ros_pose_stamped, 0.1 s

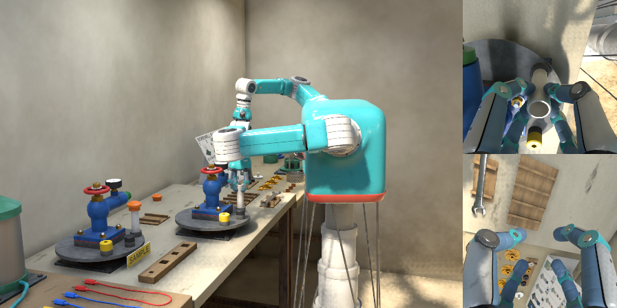R 385 -377 275, 14 0 -99, 75 -66 10, 46, tips 0 -30 123, 30 0 123, 0 30 123, -30 0 123. L 353 -46 135, 2 -2 -100, -81 -58 0, 18, tips 0 15 122, 16 0 122, 0 -17 122, -16 0 122. Base. Camera 177 1732 605, 11 -98 -19, -99 -11 -2
right_pose: {position: {x: 0.3848, y: -0.3772, z: 0.2746}, orientation: {x: 0.907, y: 0.414, z: 0.066, w: 0.028}}
right_gripper: {position: 0.0457}
right_thumb: {thumb_x: 0.0000, thumb_y: -0.0295, thumb_z: 0.1229}
right_index: {index_x: 0.0301, index_y: 0.0000, index_z: 0.1234}
right_middle: {middle_x: 0.0000, middle_y: 0.0295, middle_z: 0.1230}
right_ring: {ring_x: -0.0301, ring_y: 0.0000, ring_z: 0.1230}
left_pose: {position: {x: 0.3527, y: -0.0463, z: 0.1354}, orientation: {x: 0.890, y: -0.457, z: 0.011, w: 0.003}}
left_gripper: {position: 0.0183}
left_thumb: {thumb_x: 0.0000, thumb_y: 0.0151, thumb_z: 0.1219}
left_index: {index_x: 0.0161, index_y: 0.0000, index_z: 0.1219}
left_middle: {middle_x: 0.0000, middle_y: -0.0166, middle_z: 0.1218}
left_ring: {ring_x: -0.0156, ring_y: 0.0000, ring_z: 0.1222}
base: {forward: 0.0000, left: 0.0000, turn_left: 0.000}

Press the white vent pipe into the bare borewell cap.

right_pose: {position: {x: 0.3852, y: -0.3774, z: 0.2741}, orientation: {x: 0.907, y: 0.414, z: 0.065, w: 0.027}}
right_thumb: {thumb_x: 0.0000, thumb_y: -0.0301, thumb_z: 0.1233}
right_index: {index_x: 0.0300, index_y: 0.0000, index_z: 0.1235}
right_middle: {middle_x: 0.0000, middle_y: 0.0302, middle_z: 0.1230}
right_ring: {ring_x: -0.0304, ring_y: 0.0000, ring_z: 0.1233}
left_pose: {position: {x: 0.3523, y: -0.0452, z: 0.1242}, orientation: {x: 0.890, y: -0.457, z: 0.009, w: 0.002}}
left_gripper: {position: 0.0035}
left_thumb: {thumb_x: 0.0000, thumb_y: -0.0049, thumb_z: 0.1089}
left_index: {index_x: -0.0129, index_y: 0.0000, index_z: 0.1019}
left_middle: {middle_x: -0.0010, middle_y: 0.0134, middle_z: 0.1008}
left_ring: {ring_x: 0.0144, ring_y: 0.0000, ring_z: 0.1012}
base: {forward: 0.0000, left: 0.0000, turn_left: 0.001}
